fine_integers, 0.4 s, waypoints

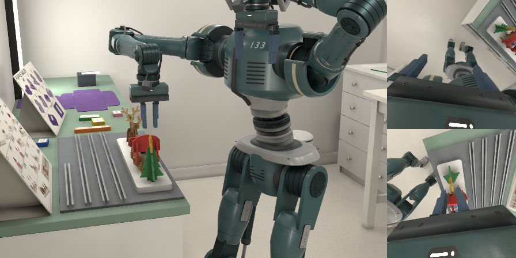R 374 -138 210, 0 0 -100, 91 -41 0, 22. L 237 166 431, 0 0 -100, 0 -100 0, 110. Base. Camera 1205 1122 620, -60 -75 -27, -78 62 -1
37375,-13774,21025,26337,17062,12,2165,23671,16563,43092,31389,18,2,11000,0,0,0

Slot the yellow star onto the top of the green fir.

33263,-17134,26661,26417,17191,-61,2165,23662,16566,43095,31389,18,4,11000,-9,-8,0
